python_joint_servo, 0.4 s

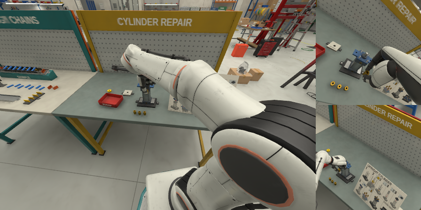R joints -24 -7 105 -53 66 41, 583 126 194, 6 -3 -100, 92 -39 7, 4, tips 21 47 176, 23 81 178, 10 63 89, -14 60 80, -31 59 72. Torso joints 378. Base. Camera 22 144 589, 72 -11 -69, -16 -99 0
arm.servo_j([-0.413, -0.115, 1.825, -0.922, 1.156, 0.724])
arm.gripper.move(0.004)
arm.move_thumb(0.021, 0.047, 0.176)
arm.move_index(0.023, 0.081, 0.178)
arm.move_middle(0.010, 0.063, 0.089)
arm.move_ring(-0.014, 0.060, 0.080)
arm.move_little(-0.031, 0.059, 0.072)
torso.move(0.378)
base.move(0.000, 0.000, 0.000)

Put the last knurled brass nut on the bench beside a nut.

arm.servo_j([-0.398, -0.199, 2.128, -0.884, 0.861, 0.849])
arm.gripper.move(0.000)
arm.move_thumb(0.023, 0.064, 0.171)
arm.move_index(0.025, 0.065, 0.172)
arm.move_middle(0.010, 0.064, 0.089)
arm.move_ring(-0.015, 0.061, 0.079)
